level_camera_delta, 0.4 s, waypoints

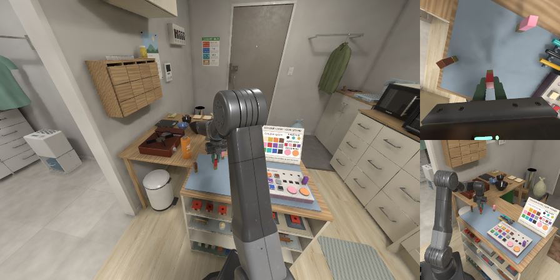R 33 528 629, 0 100 0, 96 0 29, 17. Base. Camera 639, 0 52 85, 100 0 0

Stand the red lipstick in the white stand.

R650485463500524500483 B500500500
